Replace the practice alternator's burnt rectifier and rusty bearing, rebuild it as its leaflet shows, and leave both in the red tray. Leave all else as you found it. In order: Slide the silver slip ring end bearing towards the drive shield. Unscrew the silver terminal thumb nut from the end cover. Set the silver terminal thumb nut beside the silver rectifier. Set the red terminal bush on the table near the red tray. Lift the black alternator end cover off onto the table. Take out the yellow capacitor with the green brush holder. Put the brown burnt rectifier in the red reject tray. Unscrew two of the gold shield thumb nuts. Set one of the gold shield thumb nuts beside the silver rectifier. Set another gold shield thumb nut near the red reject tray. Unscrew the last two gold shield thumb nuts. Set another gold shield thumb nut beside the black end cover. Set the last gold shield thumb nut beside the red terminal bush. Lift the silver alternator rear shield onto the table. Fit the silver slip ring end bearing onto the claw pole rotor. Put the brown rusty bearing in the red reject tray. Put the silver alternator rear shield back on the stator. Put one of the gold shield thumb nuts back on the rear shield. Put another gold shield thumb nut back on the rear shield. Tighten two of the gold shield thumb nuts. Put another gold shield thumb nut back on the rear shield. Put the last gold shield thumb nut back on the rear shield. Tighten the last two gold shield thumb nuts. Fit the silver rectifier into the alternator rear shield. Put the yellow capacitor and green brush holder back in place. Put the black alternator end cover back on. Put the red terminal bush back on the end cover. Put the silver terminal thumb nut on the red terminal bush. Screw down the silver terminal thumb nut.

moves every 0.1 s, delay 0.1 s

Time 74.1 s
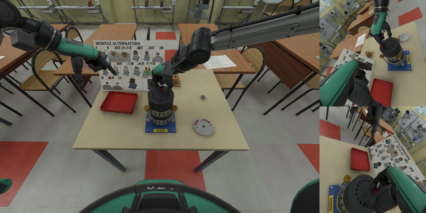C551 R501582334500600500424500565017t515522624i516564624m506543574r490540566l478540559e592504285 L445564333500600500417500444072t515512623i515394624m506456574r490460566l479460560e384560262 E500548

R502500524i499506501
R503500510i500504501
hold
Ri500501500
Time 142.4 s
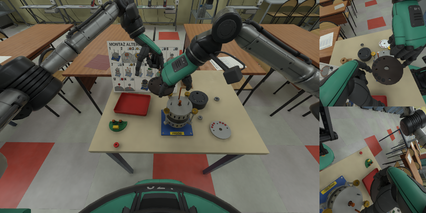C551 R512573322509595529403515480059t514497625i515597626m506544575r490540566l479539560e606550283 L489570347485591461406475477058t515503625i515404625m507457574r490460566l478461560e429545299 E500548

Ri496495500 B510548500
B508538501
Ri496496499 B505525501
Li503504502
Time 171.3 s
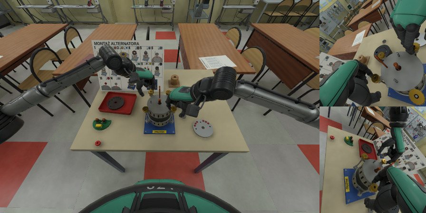C551 R515596317500600500424500565024t515522625i515578626m506544575r490540566l479539560e612559268 L483595347500600500423500436024t515478625i515423626m506456574r490460566l479461560e399559281 E500548

R508500492i501487498 L494500492i501511498
R498500492i500490498 L495500504
R485500495i499496499 L499500516i501506499
R487500513i499504501 L515500510i500499501
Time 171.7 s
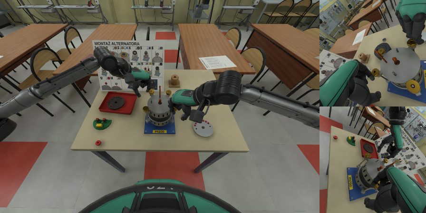C551 R516597313500600500424500565017t515522625i517564624m506544575r490540566l479539560e613558266 L480595348500600500423500436018t515478625i515434624m506456574r490460566l479461560e397559280 E500548

R498499532i499508502 L530500497i500495502
R503499525 L524500494i500494502
Ri499505501 L511499495
Ri499502500 Li500498500
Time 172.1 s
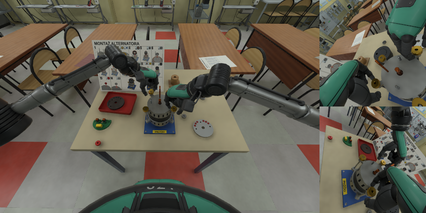C551 R513597321500600499424500565020t515522625i516570625m506544575r490540566l479539560e609560271 L488595348500600500423500436020t515478625i515430626m506456574r490460566l479461560e403560283 E500548

R499499499
hold
R500500501
L500500501
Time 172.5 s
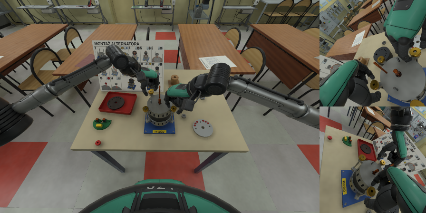C551 R513596321500600500424500565021t515522625i515572626m506544575r490540566l479539560e609560271 L489595348500600500423500436021t515478625i516428626m506456574r490460566l479461560e403560284 E500548

L500500501
R500500500
hold
hold
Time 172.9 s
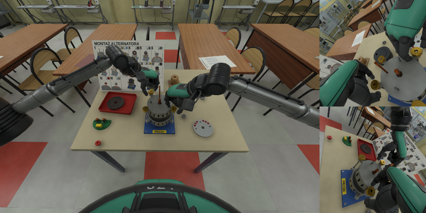C551 R514597322500600500424500565021t515522625i515572625m506544575r490540566l479539560e609560271 L488595349500600500423500436021t515478625i516428626m506456574r490460566l479461560e403560284 E500548

hold
R507499503 L502499492
R514498505 L503499484
R514499499 L497499485
R510500491 L490499491
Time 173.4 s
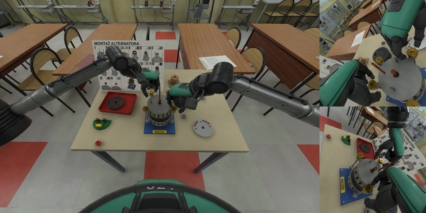C551 R516596323500600500424500565021t515522625i515572625m506544575r490540566l479539560e610559270 L489595345500600500423500436021t515478625i516428626m506456574r490460566l479461560e402560283 E500548

R502500491 L491500499
R494500494 L495501506
R491500494i501494499 L495500509i499506499
R491500492i502493499 L493500508i499507499
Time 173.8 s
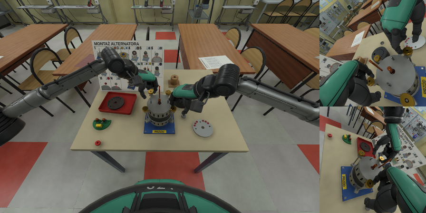C551 R518596320500600500424500566023t515522625i513576626m506544575r490540566l479539560e612558268 L487595344500600500423500437023t515478625i516424626m506456574r490460566l479461560e399560281 E500548

R493500490i502492499 L491500506500500500500
R494500489i503490499 L490500504i499509499
R497500488i502488499 L489500502i500510499
R501500488i502487499 L489500499i500512498
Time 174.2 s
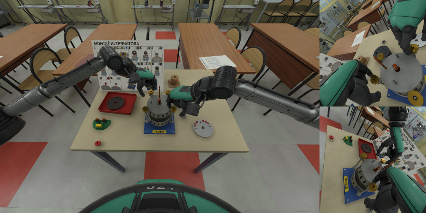C551 R515596318500600500424500565024t515522625i514578626m506544575r490540566l479539560e611559268 L485595347501600500422500437024t515478625i514423626m506456574r490460566l479461560e399560281 E500548

R507500490i501487498 L491500494i501512498
R508500493i501488498 L493500493i502512498
R497500493i500491498 L495499504
R485500495 L500499516
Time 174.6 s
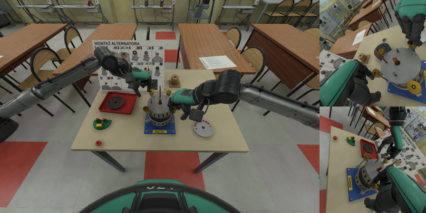C551 R517596314500600500424500565018t515522625i517566625m506544575r490540566l479539560e614558266 L480595346500600500423500436019t515478625i515431625m506456574r490460566l479461560e397559279 E500548

R487500517i499505501 L519500510i500498501e516499514
R499500537i498507502 L535501495i499494501e519501515
R514499525i499507501 L522500483i499493501
R522499500 L500499477
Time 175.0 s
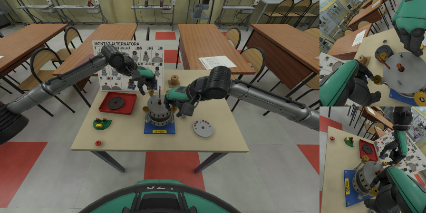C551 R513597320500600500424500565018t515522625i516567625m506544575r490540566l479539560e609561271 L487595349500600500423500437019t515478625i515432625m506456574r490460566l479461560e402559283 E500548

R512498490 L491498487
R498499492 L493499500
R492500494i500494500 L494500507
R491500493i501493500 L493500509i500506500
